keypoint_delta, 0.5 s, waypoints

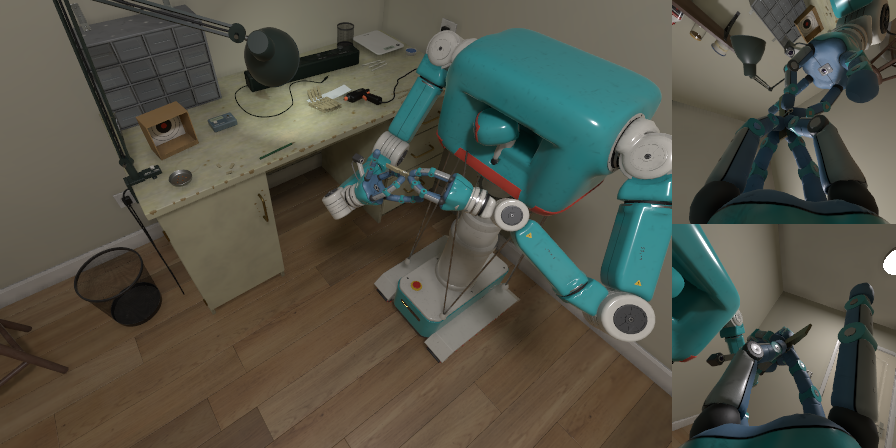R 152 562 607, 67 -70 -27, -31 7 -95, 0, tips 0 -6 123, 85 0 118, 0 7 123, -79 0 120. L 178 547 591, -90 -9 43, -4 99 13, 3, tips 0 8 122, 5 0 122, 0 -9 123, -5 0 123. Camera 1540, 0 77 64, 100 -1 0

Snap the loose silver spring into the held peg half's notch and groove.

R534493551450515399429513414t500513492i496500503m500478486r504500502 L499499501501495500501504501t498477482i470496474m496536467r535496467
